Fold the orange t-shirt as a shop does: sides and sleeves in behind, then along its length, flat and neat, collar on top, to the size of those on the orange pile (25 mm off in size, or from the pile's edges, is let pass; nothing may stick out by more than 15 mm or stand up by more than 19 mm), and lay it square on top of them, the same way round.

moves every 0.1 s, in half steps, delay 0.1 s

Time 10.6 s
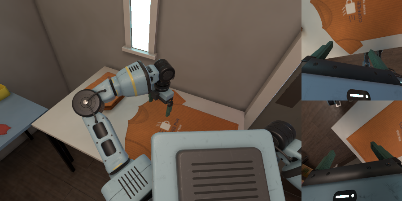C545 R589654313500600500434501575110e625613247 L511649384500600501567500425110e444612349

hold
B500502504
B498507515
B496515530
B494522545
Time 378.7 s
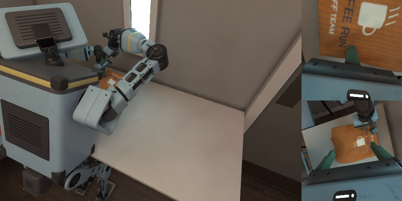C545 R429650484459588522546500589110e507601418 L410706517508600495454500411000e334648490

hold
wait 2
L500502500
hold
L500504500
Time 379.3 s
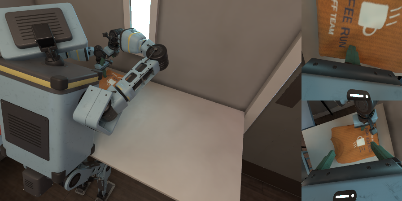C545 R429650484459588522546500589110e507601418 L410707517508600495454500411000e334648490

hold
L500504500
hold
L500502500
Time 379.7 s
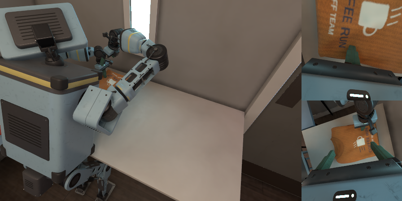C545 R429650484459588522546500589110e507601418 L410707517508600495454500411000e334648490

L500502500
L500504500
L499504502
L496502502
L495502502
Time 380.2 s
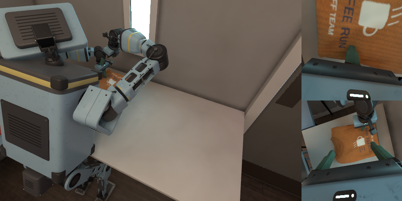C545 R429650484459588522546500589110e507601418 L410708517508600495454500411000e334648490

L494502503
L494502503
L494502503
L495504502
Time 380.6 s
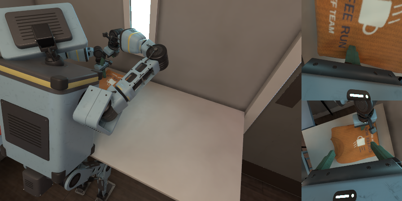C545 R429650484459588522546500589110e507601418 L409708518509600495454500411000e333648490

L495502502
L495502502
hold
hold
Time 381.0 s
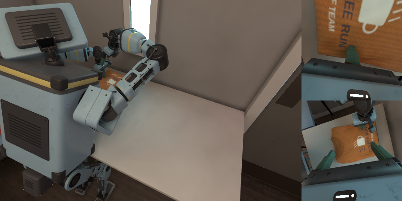C545 R429650484459588522546500589110e507601418 L408708518509600495454500411000e332649490

hold
L500494500
L499488502
L499480502
L500474500500500500510
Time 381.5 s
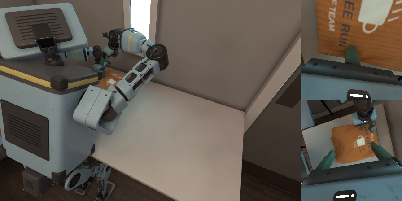C545 R429650484459588522546500589110e507601418 L408707518508600495454500411000e332648490

L500470500499500497507
L500468500499500497512
L498466499
L499460497498500499512
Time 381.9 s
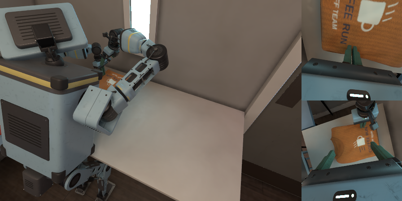C545 R429650484459588522546500589110e507601418 L408701518510599495454500411011e331646491

L497456498498500496500
L493454496498500496510
L491454495
L490452494499500497511
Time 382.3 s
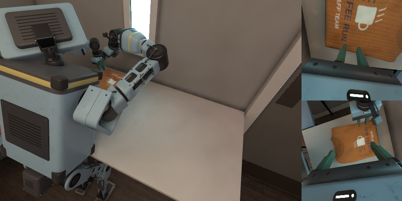C545 R429650484459588522546500589110e507601418 L407692517512599494454500411033e329642491

L488454493498500496500e481476501
L484454491498500496510
L483454490
L481456489499500497511
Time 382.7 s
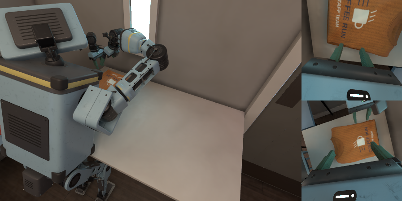C545 R429650484459588522546500589110e507601418 L404681516514599493454500411054e325637491

L479456488498500496500
L476456489498500496510
L475456488498500496500
L474456485497500498510
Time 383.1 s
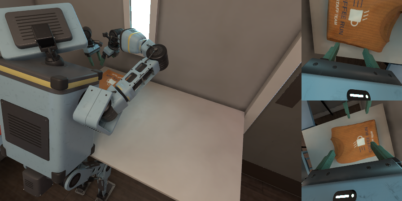C545 R429650484459588522546500589110e507601418 L400672513517598492454500411075e320634490

L472456484497500498500
L470458483499500497509
L469462485499500497500e470480492
L471466486497500498507
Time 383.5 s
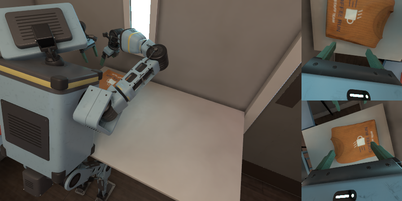C545 R429650484459588522546500589110e507601418 L394662510519598491454500411094e314631489

L474470485497500498500
L476472486499500497505
L479476488
L480480491498500499504
